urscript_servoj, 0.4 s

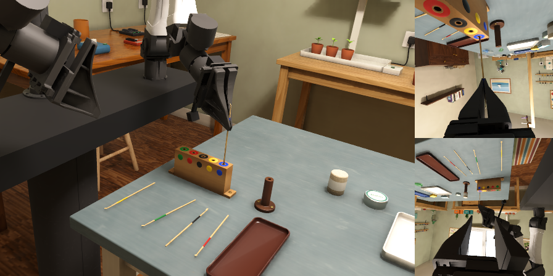R joints 3 -30 145 31 40 -46, 282 -176 234, 32 79 -52, -92 40 3, 45. L joints 35 10 152 -52 97 3, 407 80 156, 83 -44 -35, 46 89 -1, 2. Camera 711 -583 453, -42 81 -41, 86 50 9
servoj([0.0560, -0.5231, 2.5223, 0.5344, 0.6919, -0.7969]) # right
rq_move(103) # right
servoj([0.6065, 0.1808, 2.6563, -0.9032, 1.6854, 0.0492]) # left
rq_move(249) # left

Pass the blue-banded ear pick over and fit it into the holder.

servoj([0.6217, 0.2052, 2.6575, -0.9221, 1.7176, 0.0589]) # left
rq_move(255) # left
